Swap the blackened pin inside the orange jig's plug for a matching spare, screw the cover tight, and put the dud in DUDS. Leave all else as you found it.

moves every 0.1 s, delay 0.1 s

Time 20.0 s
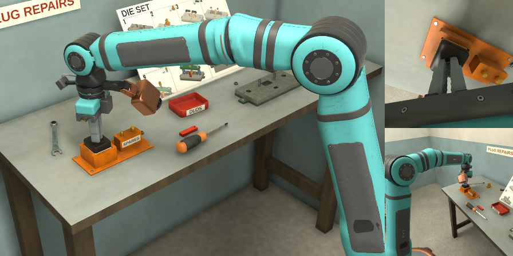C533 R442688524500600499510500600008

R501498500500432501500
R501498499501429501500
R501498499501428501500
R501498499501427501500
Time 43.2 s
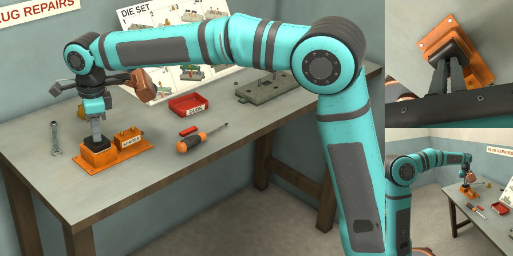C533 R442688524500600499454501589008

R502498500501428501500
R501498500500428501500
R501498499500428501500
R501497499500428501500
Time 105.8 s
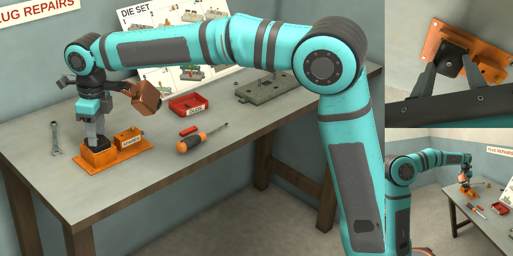C533 R443687524500600500520500598046

R530479506500485500500
R539478508500480500500
R544480509500477500500
R548486510500476500500
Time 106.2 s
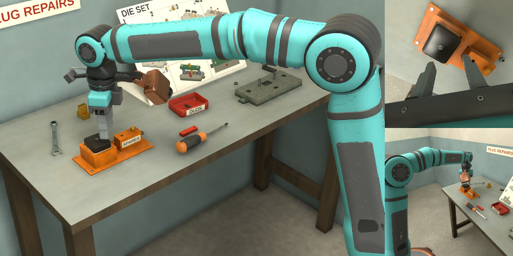C533 R452681526500600500503500600046

R549491510501476500500
R550495511501476500500
R550497511501476500500
R550500511501476500500
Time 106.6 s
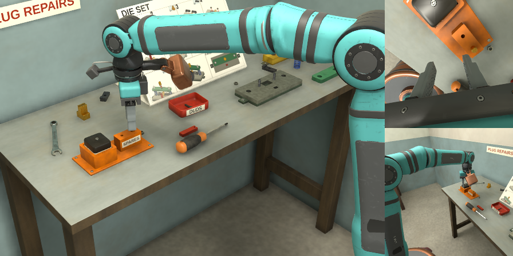C533 R468679530499600500475500597046

R550503510501476500500
R551510510501477500500
R550516510500477500500
R548523510500478499500
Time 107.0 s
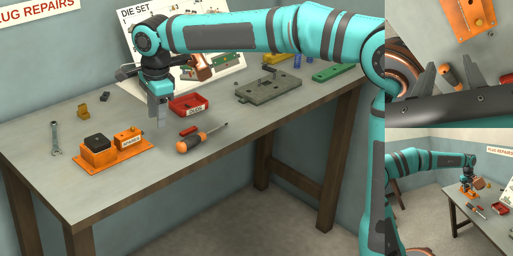C533 R484681533499600500450499586046

R544525509500479499500
R534521507500483499500
R525515505500489500500
R513508503500494500500
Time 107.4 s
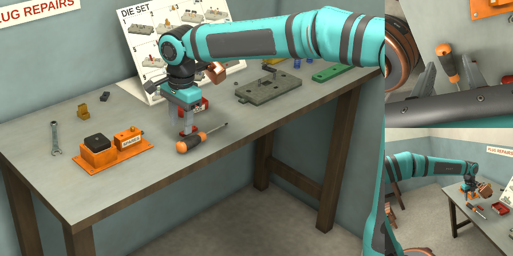C533 R498689536500600500431500573046

R507504501
hold
hold
hold
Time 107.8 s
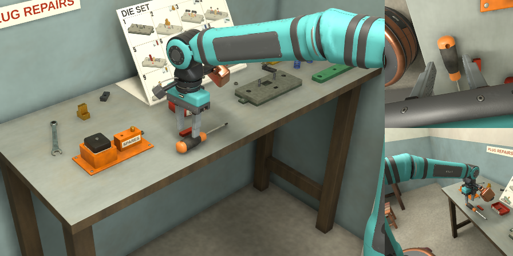C533 R500690537500600500429500570046

hold
hold
R500498499
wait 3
R501506500
R501513501500499500500
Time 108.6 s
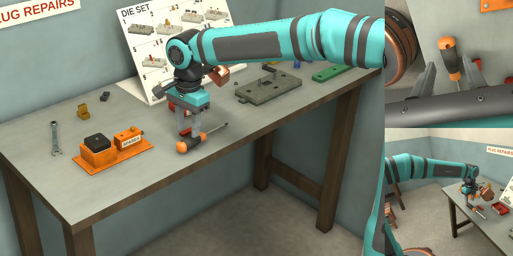C533 R500690536500600500429500570046

R501523501
R501528501
R501528501
R501522500
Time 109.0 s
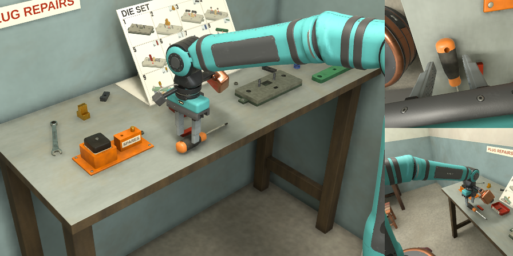C533 R500698537500600499428501570046

R501513500
R501506499
hold
R501499499501499500495
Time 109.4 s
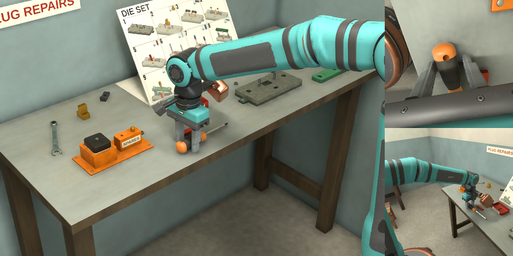C533 R500703537500600500428500570046

hold
R501499500500500500495
R501499500
R501499500500500500495
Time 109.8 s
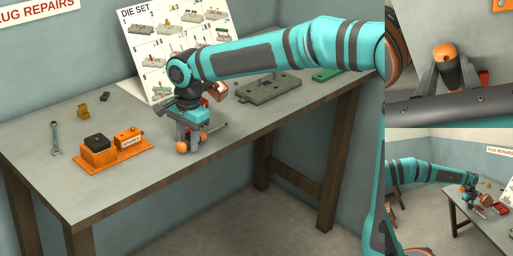C533 R500703537500600500428500569037

hold
R501499499500500500495
hold
hold
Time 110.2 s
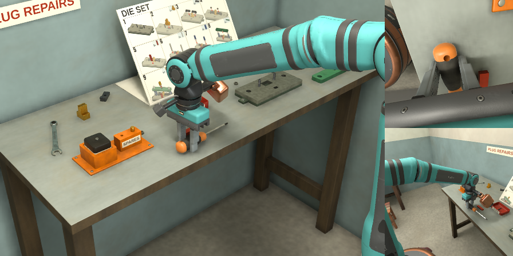C533 R500703537500600500428500569032

hold
R500495497499498500500
R499490493498495499500
R495482486496490497500
R492476479494486496500
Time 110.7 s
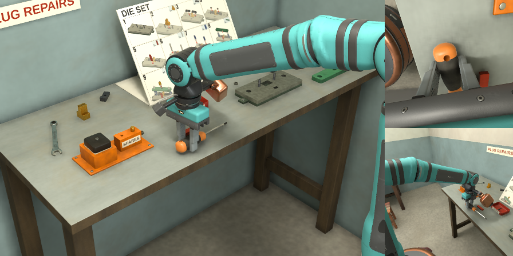C533 R499701535501600498425502566032

R489473472491482495500
R488472468489480495500
R487473466487480495500
R486475465487480496500
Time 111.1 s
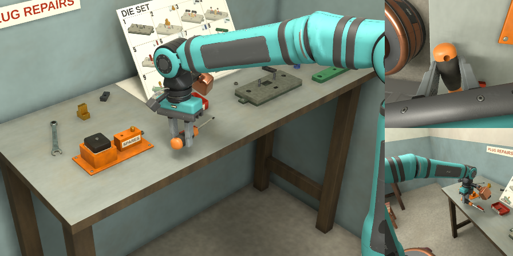C533 R495692526509599488413513548032

R486477465486480497500
R485478465486480498500
R486479465485480499500
R486480465484480500500
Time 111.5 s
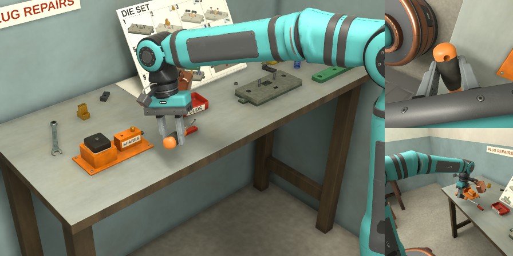C533 R490685514516596476405522524032

R486481465484481501500
R485481465484481501500
R484481466484482502500
R483481466483482502500
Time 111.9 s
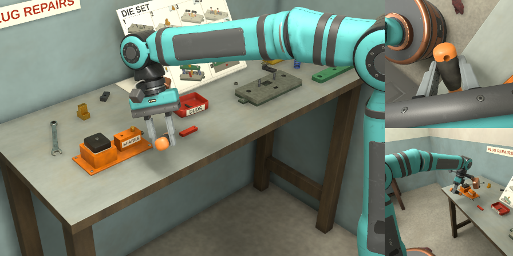C533 R485679503522590463403523498032

R481483468483482503500
R479484469483482504500
R477485471483483505500
R475487473483483506500
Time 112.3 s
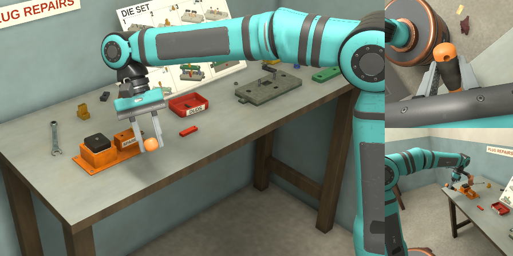C533 R478674492528583452405516474032

R475489477484484507500
R476492481486486507500
R481494486489489506500
R487496491492492504500
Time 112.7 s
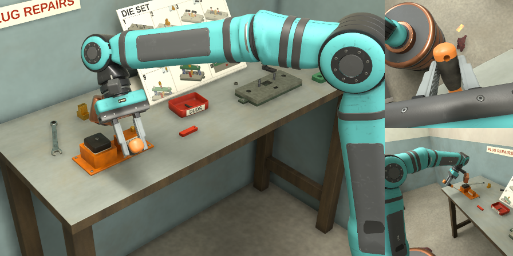C533 R469671485531577444410504456032

R493498495
R498498498
hold
hold
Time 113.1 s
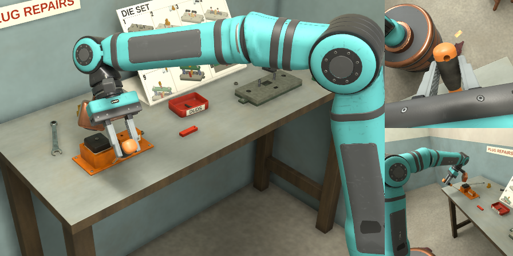C533 R467671484532575442412500452032

hold
R501499500500500501500
hold
R499498502501500501508
R496496507502500501500
R491495513503500502500
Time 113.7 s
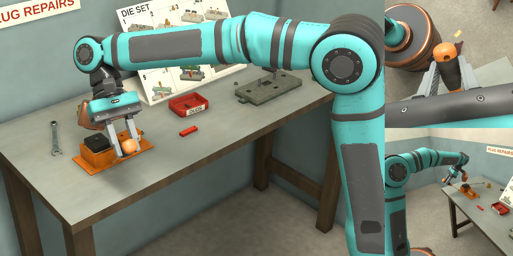C533 R467671485531576442412500452032

R487493519505500503500
R486491522508500504500
R486487523512500506500
R486485525516500509508
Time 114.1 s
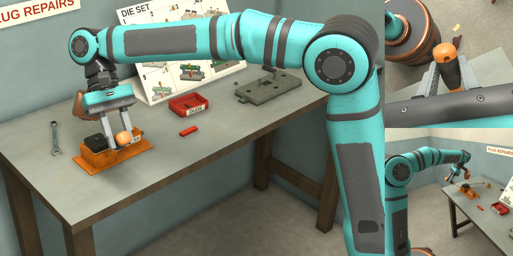C533 R462669491529580448412501453033

R486483527519500511500
R486482529520500512500
R485484530521500512500
R484486531521500512500
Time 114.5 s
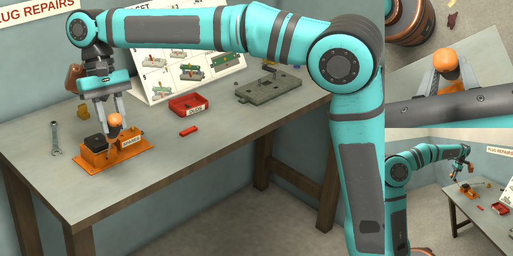C533 R457663501518593467412500453032

R484489532521500511508
R484491531520500511500
R485492530519500510500
R487494525516500509500
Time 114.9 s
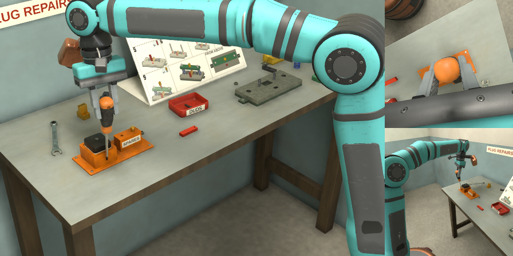C533 R451661511506599488412500452032

R491496519512500507500
R495498511508500505500
R498499506
hold
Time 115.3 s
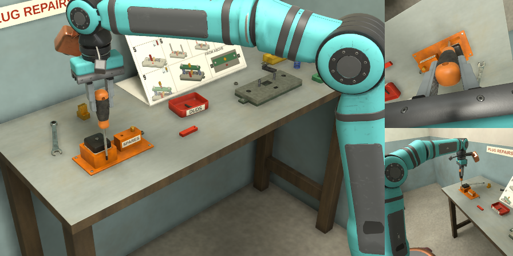C533 R449660516500600499412500453032

hold
hold
hold
R503493497501500501490
R505485495
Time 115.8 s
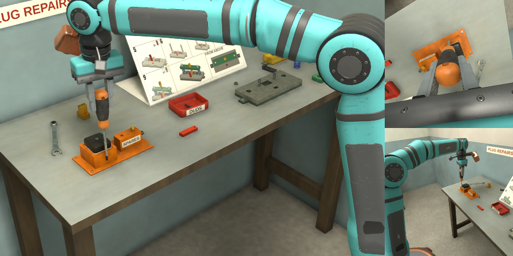C533 R449660517500600500412500453031

R507472493
R507462493500500500500
R505462495
R503469497
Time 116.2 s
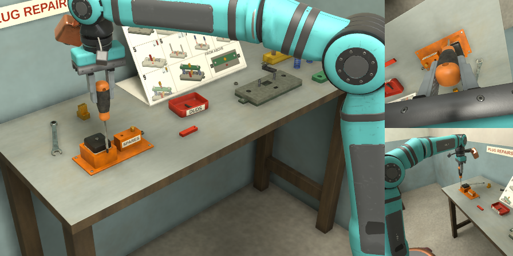C533 R450650514499600501412500453030

R502482499
R502491500
hold
hold
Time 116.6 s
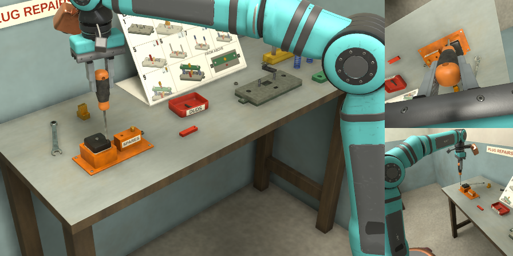C533 R451646514500600500412500453030

hold
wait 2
R501498499500479500500
R501498499500459500500
R501498499500442500500
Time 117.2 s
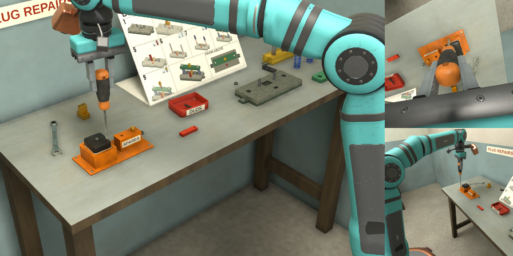C533 R451646514500600500422500437030

R502499499500438500500
R502498499500436500500
R502498499499436500500
R501498500499436500500
